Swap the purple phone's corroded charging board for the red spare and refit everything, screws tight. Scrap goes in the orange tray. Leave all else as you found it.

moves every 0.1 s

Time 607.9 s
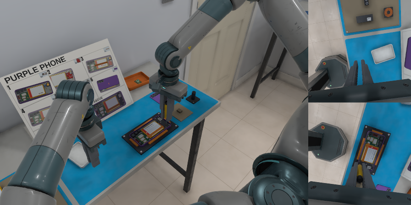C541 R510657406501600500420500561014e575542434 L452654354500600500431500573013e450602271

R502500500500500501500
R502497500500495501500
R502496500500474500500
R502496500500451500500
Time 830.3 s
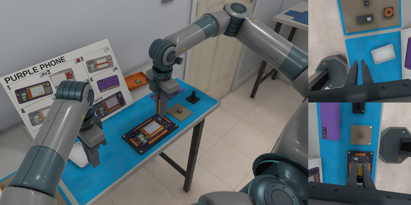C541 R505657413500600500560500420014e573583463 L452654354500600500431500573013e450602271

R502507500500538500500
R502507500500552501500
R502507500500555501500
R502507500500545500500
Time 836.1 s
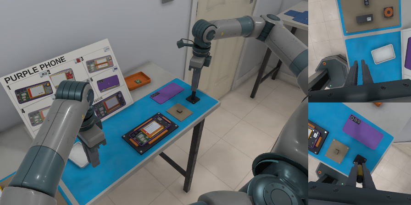C541 R543659454498600501540500592014e621603489 L452655354500600500431500573013e450602271

R501509500
R501506500
hold
R501501500
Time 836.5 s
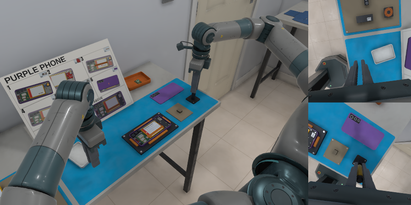C541 R543661454498600501540500592014e621604489 L452654354500600500431500573013e450602271

hold
hold
R501501500500500500526
hold
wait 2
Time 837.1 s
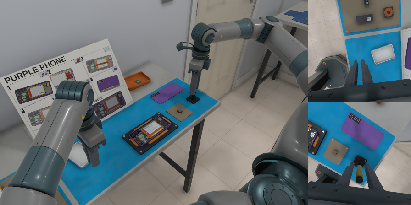C541 R543661454498600500540500591040e621605489 L452655355500600500431500573013e450602271

R501496499
R501492499
R501481499
R501467500
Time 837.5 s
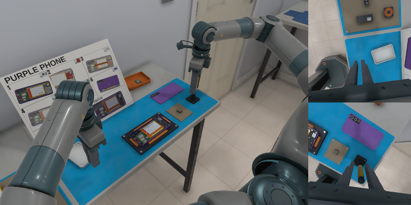C541 R543659454498600501540500592040e621603489 L452655354500600500431500573013e450602271

R502453500e497473496
R501442500e497468495
R500450500500504500540e497471495
R497472501500511500540
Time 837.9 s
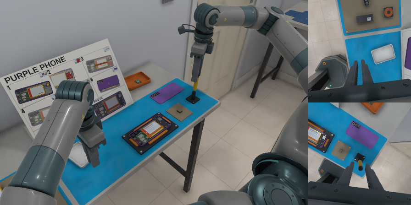C541 R543641454498600501541500591049e620593487 L452654354500600500431500573013e450602271

R492497503500522500540
R486512506499535500517
R482519507499545500500
R480521508499551500500
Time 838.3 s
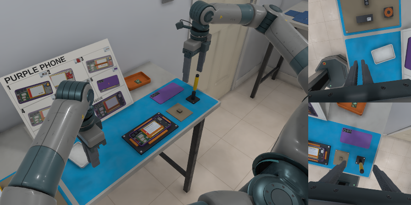C541 R539643456499600500571501570096e617593487 L452655354500600500431500573013e450602271

R479521508500553500500e485503497
R479521508500553500500
R479521508500553500500
R478521508500554501500
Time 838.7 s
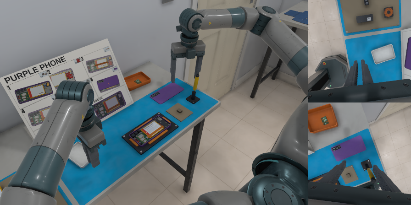C541 R531651459500600500599500513096e611594485 L452655354500600500431500573013e450602271

R478522508500554501500
R478522509500554501500
R478521509500550501500e482507495
R477520509500544501500e480507494
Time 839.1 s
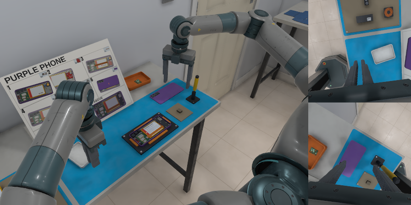C541 R523659462500600500587500451096e605597484 L452655354500600500431500573013e450602271

R477519509500532501500e481507494
R478516509500518501500
R483512507
R490506504
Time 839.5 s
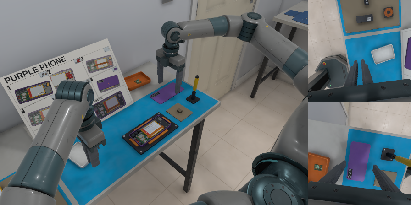C541 R515665465500600500569500428096e598599482 L452655354500600500431500573013e450602271

hold
hold
R502499500500500500500
hold
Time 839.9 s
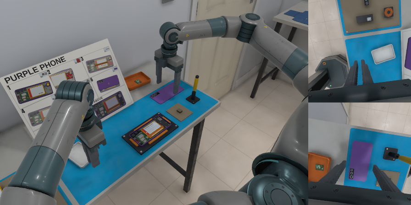C541 R514665465500600500569500428096e598599482 L452655354500600500431500573013e450602271

hold
R502506500500500500496
R503512500
R503518501
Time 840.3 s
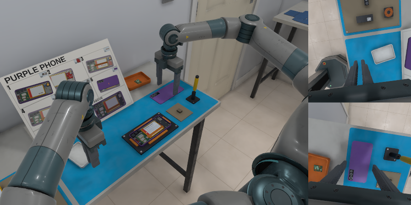C541 R514668465500600500569500428092e598600482 L452655354500600500431500573013e450602271

R502518501
R502515500
R501510499
R501506500
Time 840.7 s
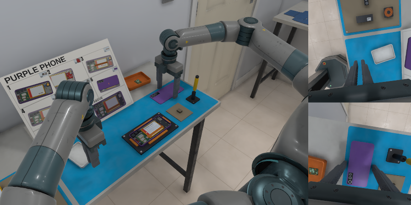C541 R514673465500600500569500428092e598603482 L452655354500600500431500573013e450602271

R501504500
hold
hold
R502501500500500500460
R502501500500500500460
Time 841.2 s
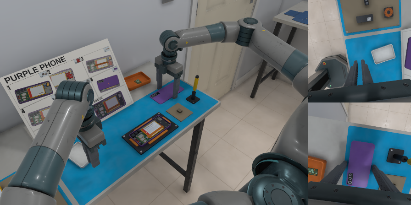C541 R514674465500600500569500428079e598604482 L452655354500600500431500573013e450602271

R502501500500500500460
R502501500500500500490
R502501500500500500490
R502501500500500500490
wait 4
R502490500
R501479498
R499464490
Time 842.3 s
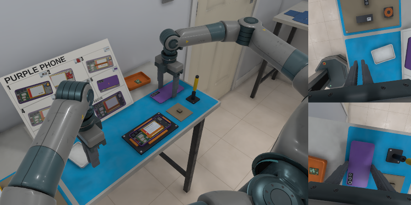C541 R514671466500600500569500428078e598603482 L452655355500600500431500573013e450602271

R495458478
R490466462
R486481448
R484494440
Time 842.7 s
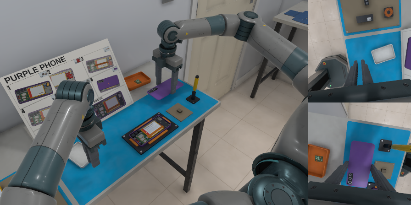C541 R511660454500600500569500428078e592596479 L452654354500600500431500573013e450602271

R483498437
R483499436e462495476
R483499436e462495474
R483499436e462496472
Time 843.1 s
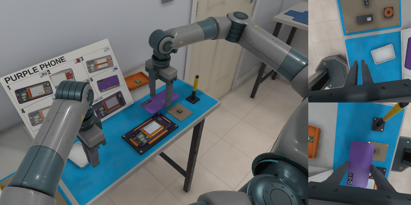C541 R504660432500600501569500428078e579594471 L452655354500600500431500573013e450602271

R483500437e462498470
R483505439
R485512443
R489518455
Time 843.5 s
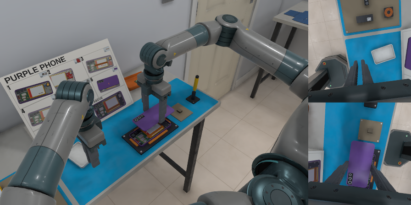C541 R497661411500600500569500428078e566594461 L452655354500600500431500573013e450602271

R493519469
R496513484
hold
R501501499
